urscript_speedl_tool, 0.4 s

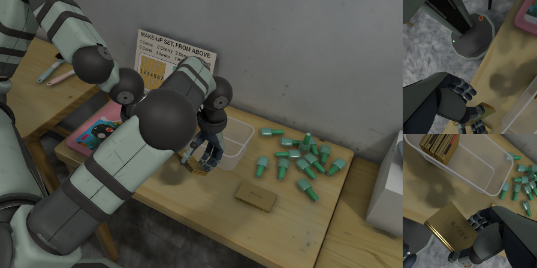R -22 653 550, -55 72 -42, 57 69 44, 55, tips 12 1 104, 17 69 105, 3 69 105, -10 69 103. L -105 603 571, 51 70 50, 41 -70 58, 22, tips 13 -22 104, 17 -57 106, 3 -57 106, -11 -57 103. Base. Camera 795, -1 71 70, 100 1 0

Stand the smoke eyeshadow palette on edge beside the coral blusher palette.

speedl(in_tool([-0.001, 0.000, 0.000, 0.00, 0.00, 0.00]), a=5) # right
rq_move(130) # right
set_thumb([0.000, 0.000, 0.000]) # right
set_index([0.000, 0.000, 0.000]) # right
set_middle([0.000, 0.000, 0.000]) # right
set_ring([0.000, 0.000, 0.000]) # right
speedl(in_tool([-0.080, -0.032, 0.007, -0.14, -0.21, 0.47]), a=5) # left
rq_move(184) # left
set_thumb([0.000, 0.000, 0.000]) # left
set_index([0.000, 0.000, 0.000]) # left
set_middle([0.000, 0.000, 0.000]) # left
set_ring([0.000, 0.000, 0.000]) # left
set_base([0.000, 0.000, 0.000])
